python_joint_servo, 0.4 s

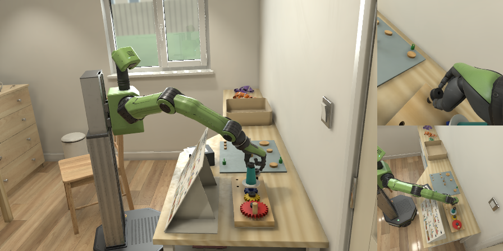R joints -53 127 58 31 131, 579 -564 94, 1 3 -100, 100 -5 1, 18, tips 15 25 124, 16 70 125, 6 45 69, -11 41 61. Torso joints 540. Base. Camera 119 -1747 737, 14 94 -32, 98 -17 -6
arm.servo_j([-0.918, 2.217, 1.019, 0.543, 2.279])
arm.gripper.move(0.018)
arm.move_thumb(0.015, 0.025, 0.124)
arm.move_index(0.016, 0.070, 0.125)
arm.move_middle(0.006, 0.045, 0.069)
arm.move_ring(-0.011, 0.041, 0.061)
torso.move(0.540)
base.move(0.000, 0.000, 0.000)

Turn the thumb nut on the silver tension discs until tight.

arm.servo_j([-0.918, 2.218, 1.021, 0.538, 2.280])
arm.gripper.move(0.005)
arm.move_thumb(0.000, 0.035, 0.124)
arm.move_index(0.031, 0.061, 0.125)
arm.move_ring(-0.011, 0.041, 0.062)
